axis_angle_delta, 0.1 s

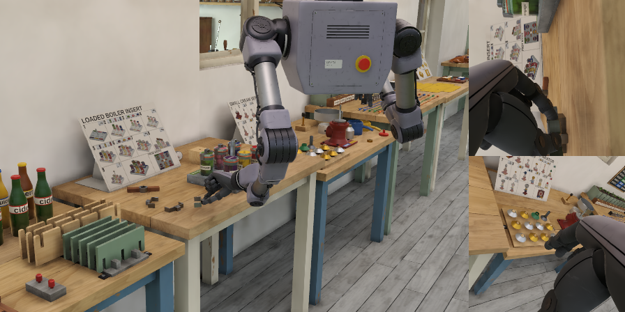R 496 -330 317, 6 0 -100, 100 0 6, 96, tips 15 -12 123, 26 105 124, 5 106 125, -16 106 122, -40 102 103. L 195 355 45, 5 79 -61, -99 -6 -16, 5, tips 14 -32 124, 21 -59 125, 5 -44 66, -12 -41 58, -27 -38 53. Base. Camera -1563 607 709, 94 -19 -28, -19 -98 2

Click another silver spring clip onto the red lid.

right position: 0.0 0.0 0.0; thumb: 0.0 0.0 0.0
left position: 2.0 -0.1 2.6; rotation: -0.88 0.38 -0.29 4.8; gripper: 0.0; thumb: 0.3 -1.1 -0.3; index: -0.1 1.0 -0.4; middle: 0.0 0.0 -0.2; ring: 0.0 0.0 -0.1; little: 0.0 -0.1 -0.1
base: 0.0 0.0 0.0
